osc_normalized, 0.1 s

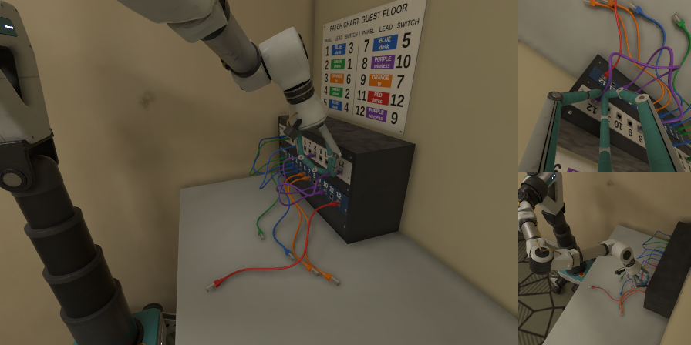R 701 -187 1012, 40 6 -91, -15 99 0, 0, tips 0 -13 198, 4 0 199, -2 1 199. Base. Camera 395 -685 1262, 22 89 -40, 96 -27 -6

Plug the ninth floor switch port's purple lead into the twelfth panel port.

[-0.009, 0.003, -0.006, 0.000, 0.000, 0.000, 0.14, 0.000, 0.000, 0.000, 0.000, 0.000, 0.000, 0.000, 0.000, 0.000, 0.000, 0.000, 0.000]
